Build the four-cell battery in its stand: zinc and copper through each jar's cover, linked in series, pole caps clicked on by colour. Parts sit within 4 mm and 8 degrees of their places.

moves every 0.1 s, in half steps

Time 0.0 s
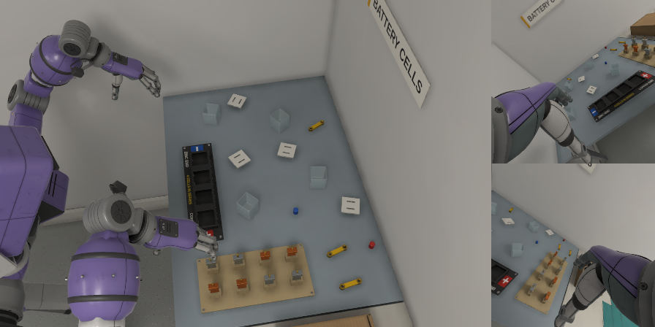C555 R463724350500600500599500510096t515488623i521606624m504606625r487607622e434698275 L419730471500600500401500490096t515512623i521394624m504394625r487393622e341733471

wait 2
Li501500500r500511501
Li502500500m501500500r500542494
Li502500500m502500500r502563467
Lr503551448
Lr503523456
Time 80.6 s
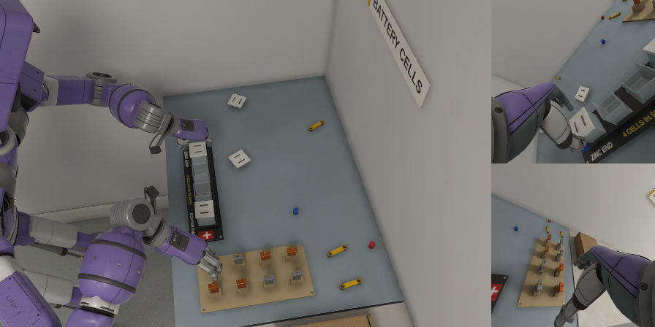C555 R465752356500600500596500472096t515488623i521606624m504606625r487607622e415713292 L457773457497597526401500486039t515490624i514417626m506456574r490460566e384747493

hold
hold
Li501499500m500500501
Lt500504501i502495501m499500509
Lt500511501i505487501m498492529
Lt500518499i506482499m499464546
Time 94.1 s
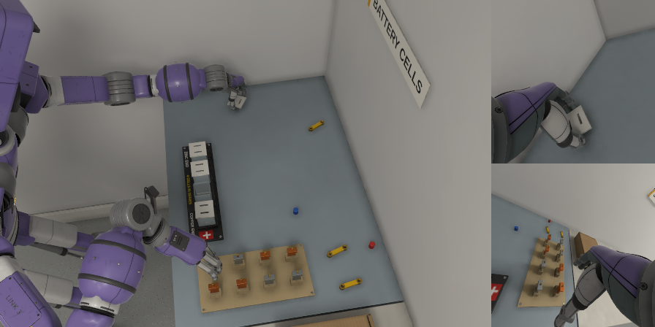C555 R465752356500600500596500472096t515488623i521606624m504606625r487607622e415713292 L486792522500600500461500408050t515487625i524422626m506422626r490460566e401739485

Lt500497500i499501500m500502500
Lt500489499i499503499m499505499r500500498
Lt501482498i499505499m499508498r500500497
L500498500t501483498i500507499m500508498r500500497
L501480498t501483498i500509499m500509498r500500497
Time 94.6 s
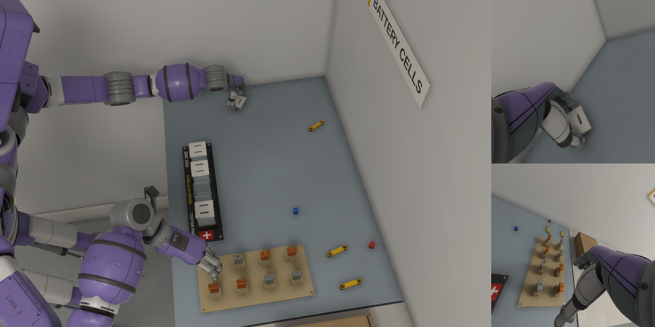C555 R465752356500600500596500472096t515488623i521606624m504606625r487607622e415713292 L486792522500600500461500408047t515485624i524423625m506423625r490460563e401739485

L498458495500502500500r500500497
L497444485500504500500t501483497r500500497
L493442474499508502500i499508499r500500497
L490446457499512502500e479502519
L485454441500518500500r500499497e474508520
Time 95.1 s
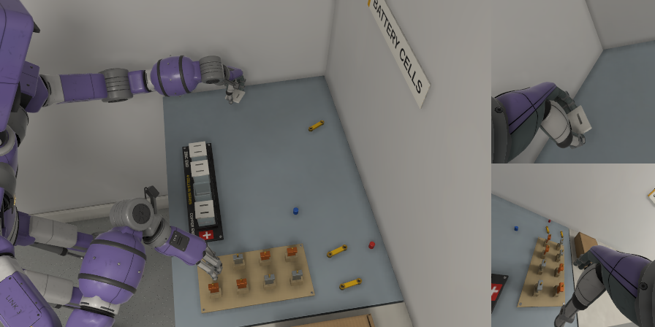C555 R465752356500600500596500472096t515488623i521606624m504606625r487607622e415713292 L485780517500600500456500410047t515486624i524424626m506424625r490460559e398739489

L480468420500524500500
L476476405499528502500
L474482393499532502500r500499499
L474488393499532502500
L474492393497532501500
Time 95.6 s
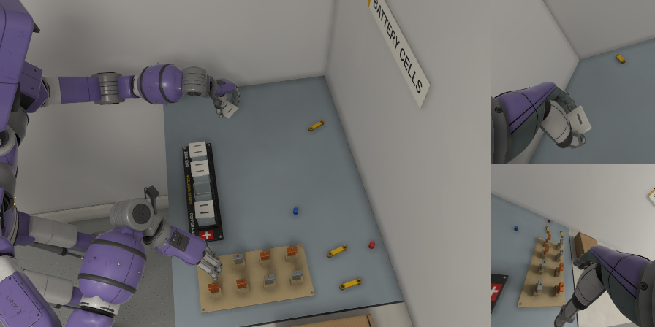C555 R465752356500600500596500472096t515488623i521606624m504606625r487607622e415713292 L479773493500600501436501423047t515486624i524424626m506424625r490458556e391744491

L474492388497532501500e490516493
L475492391500532500500
L475492391500532500500
L473492390499532502500
L475492391499532502500
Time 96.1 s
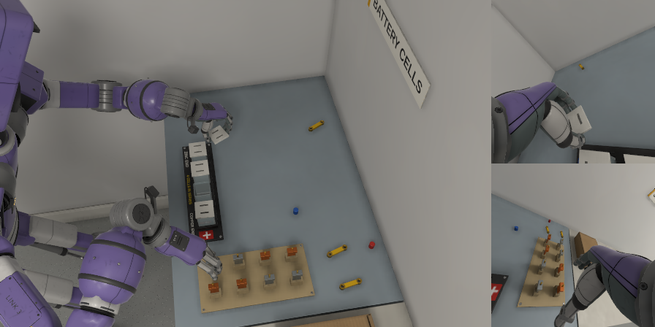C555 R465752356500600500596500472096t515488623i521606624m504606625r487607622e415713292 L472771465501600501417501445047t515486624i524424626m506424625r490458556e390749487

L474492393499532502500
L474492393499532502500e515508474
L474490393497532501500
L476490393498532499500
L476492401500530500500
